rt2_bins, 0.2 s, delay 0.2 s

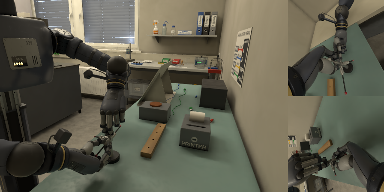R 531 -45 929, -15 99 0, 70 11 -71, 4, tips 14 36 124, 24 54 125, 5 56 124, -10 43 56, -22 42 51. L 525 -9 961, 0 3 -100, -40 92 3, 3, tips 15 -38 124, 24 -57 125, 6 -55 125, -10 -40 60, -21 -40 54. Camera 853 -439 1244, -41 86 -29, 90 44 2

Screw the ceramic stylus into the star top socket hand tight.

0 128 128 128 128 128 128 255 128 128 128 128 128 128 128 128 128 128 128 128 128 128 128 128 128 129 128 129 72 255 128 128 128 128 128 128 128 128 128 128 128 128 128 128 127
